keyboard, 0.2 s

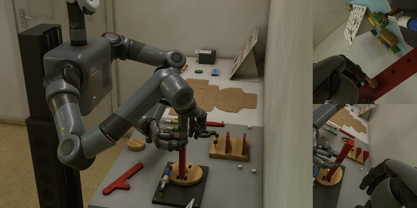R 96 606 1104, 0 100 0, 56 0 83, 30, tips 17 23 123, 26 70 125, 6 70 124, -13 40 67. L 80 720 1271, 96 2 -28, 28 1 96, 23, tips 16 -28 123, 25 -67 125, 6 -68 124, -14 -42 57. Base. Camera 907, -1 41 91, 100 1 0

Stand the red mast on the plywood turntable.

L> f2 x15
